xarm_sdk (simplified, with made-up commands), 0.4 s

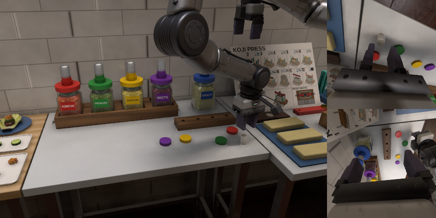R 160 -60 350, -1 1 -100, -98 17 1, 94. L -10 57 82, 0 0 -100, 9 100 0, 32. Base. Camera -560 677 515, 79 -43 -44, -47 -88 0
right.set_servo_cartesian([160.1, -60.4, 349.6, 179.7, 0.3, -100.0])
right.set_gripper_position(850)
left.set_servo_cartesian([-10.3, 56.8, 81.5, 180.0, 0.1, 174.7])
left.set_gripper_position(291)
base.move(0.0, 0.0, 0.0)

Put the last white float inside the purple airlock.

right.set_servo_cartesian([160.1, -60.5, 349.5, 179.7, 0.3, -100.0])
left.set_servo_cartesian([-10.1, 56.0, 56.8, 179.9, 0.2, 174.7])
base.move(0.0, -0.1, 0.0)
